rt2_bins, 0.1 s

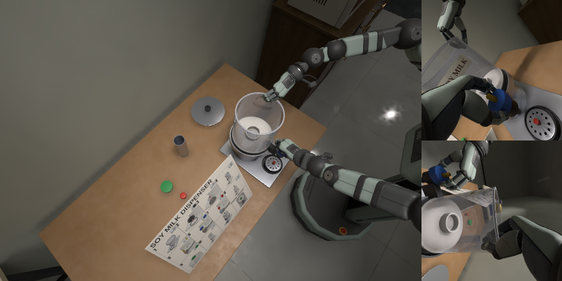R 666 65 323, 52 21 -83, 4 96 27, 0, tips 13 31 104, 18 40 104, 4 42 103, -11 48 101. L 530 181 205, 17 -11 -98, -84 50 -20, 40, tips 13 -11 104, 21 -64 106, 6 -63 105, -8 -35 48. Base. Camera 621 590 1030, 21 -35 -91, -89 -46 -3

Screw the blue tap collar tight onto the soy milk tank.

0 128 128 128 128 128 128 255 128 128 128 128 128 128 128 128 128 128 128 128 128 127 128 128 128 101 175 128 128 128 128 128 128 128 128 128 128 127 127 128 128 128
